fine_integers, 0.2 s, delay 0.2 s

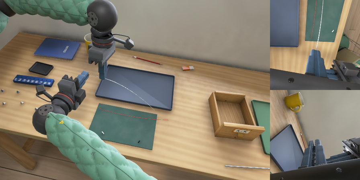R 572 279 182, 70 71 -11, 8 8 99, 4. L 628 242 195, -14 -15 -98, -69 -69 21, 0. Camera 498 -210 678, 33 55 -77, 89 -46 5
57203,27940,18239,7693,18690,16795,370,62800,24159,19500,27225,-11237,-1100,0

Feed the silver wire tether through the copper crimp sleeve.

57207,27947,18239,7694,18691,16797,567,62809,24152,19510,27225,-11236,-1105,10
